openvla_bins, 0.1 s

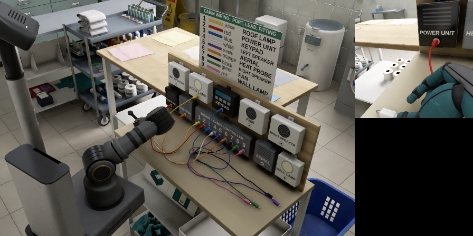R -180 24 1783, -50 22 83, 74 -38 55, 8, tips 13 25 105, 13 54 105, 6 37 62. Base. Camera 1054, -1 -83 -56

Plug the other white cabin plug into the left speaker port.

128 128 128 128 128 128 26 128 128 128 128 128 128 128 128 128 128 128 128
